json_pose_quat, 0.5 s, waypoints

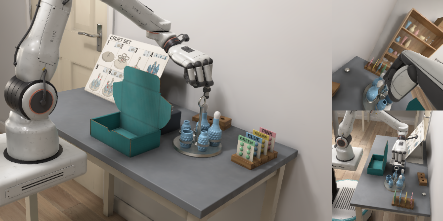R 591 -231 984, 9 -34 -94, -9 -94 33, 0, tips 30 62 114, 24 69 177, 9 62 106, -14 57 94, -31 55 85. Base. Camera -476 -986 1388, 71 62 -35, 68 -73 8
{"arm": {"position": [0.591, -0.231, 0.984], "rotation": [0.169, 0.984, -0.036, 0.052], "gripper": 0.000, "thumb": [0.030, 0.062, 0.114], "index": [0.024, 0.069, 0.177], "middle": [0.009, 0.062, 0.106], "ring": [-0.014, 0.057, 0.094], "little": [-0.031, 0.055, 0.085]}, "base": [0.000, 0.000, 0.000]}

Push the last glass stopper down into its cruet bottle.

{"arm": {"position": [0.591, -0.232, 0.975], "rotation": [0.168, 0.984, -0.035, 0.051], "thumb": [0.031, 0.062, 0.114], "index": [0.024, 0.068, 0.177], "middle": [0.009, 0.061, 0.105], "little": [-0.031, 0.055, 0.084]}}
